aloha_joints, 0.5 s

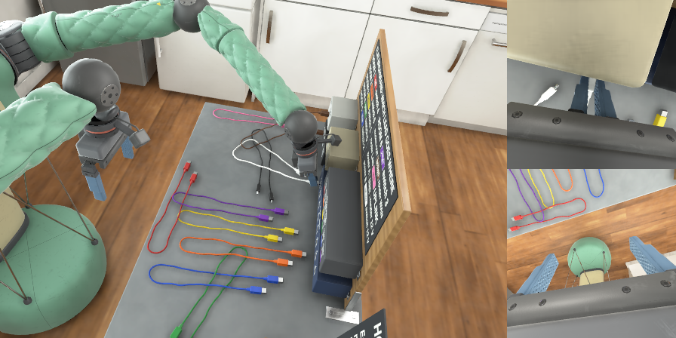R joints 119 48 -94 118 -65 97 -110, 619 -169 309, 0 0 -100, 0 -100 0, 110. L joints 105 26 -117 71 93 -61 51, 1035 176 54, 34 3 -94, 9 -100 0, 11. Torso joints 451. Camera 968 -636 902, -10 68 -72, 97 23 8
[1.828, 0.457, -2.048, 1.245, 1.631, -1.068, 0.883, 0.10, 2.073, 0.842, -1.633, 2.052, -1.135, 1.691, -1.915, 1.00, 0.451]

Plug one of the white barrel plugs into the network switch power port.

[1.822, 0.451, -2.047, 1.225, 1.614, -1.047, 0.881, 0.00, 2.072, 0.842, -1.633, 2.051, -1.135, 1.691, -1.916, 1.00, 0.451]
